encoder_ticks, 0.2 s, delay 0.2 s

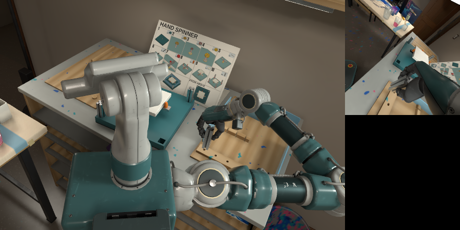R joints 122 99 -113 128 109 -67 -30, 361 -271 1000, -1 1 -100, 53 85 0, 19, tips 15 28 124, 24 62 125, 6 62 125, -10 41 57, -22 42 51. Torso joints 670. Base. Camera -275 -7 1708, 72 -14 -68, -11 -99 9
3431,3173,759,3500,3293,1287,1701,19,15,28,124,24,62,125,6,62,125,-10,41,57,-22,42,51,670,0,0,2048

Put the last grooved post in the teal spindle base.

3426,2961,707,3507,3237,1448,1886,4,17,42,120,23,55,123,6,56,122,-10,41,57,-21,42,51,670,0,0,2048
